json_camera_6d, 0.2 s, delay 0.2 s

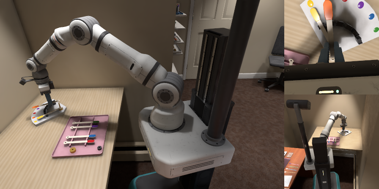R -524 39 982, 3 86 51, -48 -43 76, 11. Base. Camera 615, -2 -86 -51
{"arm": {"position": [-0.524, 0.039, 0.982], "rotation": [-0.878, 0.267, -0.398, -0.478, -0.435, 0.763], "gripper": 0.011}, "base": [0.000, 0.000, 0.000]}

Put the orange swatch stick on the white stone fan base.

{"arm": {"position": [-0.526, 0.046, 0.988], "rotation": [-0.857, 0.280, -0.432, -0.515, -0.424, 0.745], "gripper": 0.000}, "base": [0.000, 0.000, 0.000]}
